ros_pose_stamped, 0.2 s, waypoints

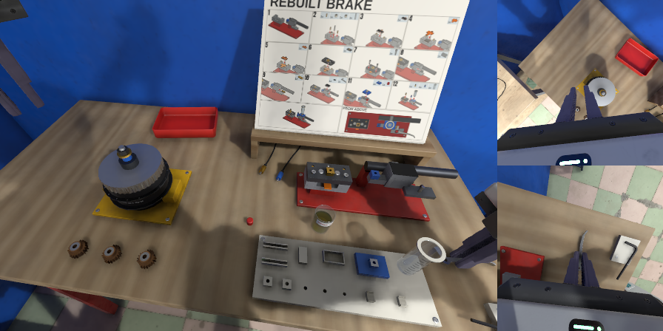R 321 -424 16, 0 0 -100, -100 2 0, 7. L 456 342 286, 19 18 -97, 71 -71 1, 20. Base. Head 0 48. Camera 149 0 482, 67 0 -74, 0 -100 0
right_pose: {position: {x: 0.3206, y: -0.4236, z: 0.0161}, orientation: {x: -0.699, y: 0.715, z: -0.001, w: 0.000}}
right_gripper: {position: 0.0073}
left_pose: {position: {x: 0.4562, y: 0.3420, z: 0.2865}, orientation: {x: -0.916, y: -0.380, z: -0.123, w: 0.047}}
left_gripper: {position: 0.0197}
base: {forward: 0.0000, left: 0.0000, turn_left: 0.000}
head: {pan: 0.000, tilt: 0.836}

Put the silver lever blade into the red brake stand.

right_pose: {position: {x: 0.3226, y: -0.4236, z: 0.0311}, orientation: {x: -0.700, y: 0.715, z: -0.001, w: 0.001}}
right_gripper: {position: 0.0000}
left_pose: {position: {x: 0.4562, y: 0.3420, z: 0.2865}, orientation: {x: -0.918, y: -0.375, z: -0.122, w: 0.044}}
head: {pan: -0.016, tilt: 0.837}
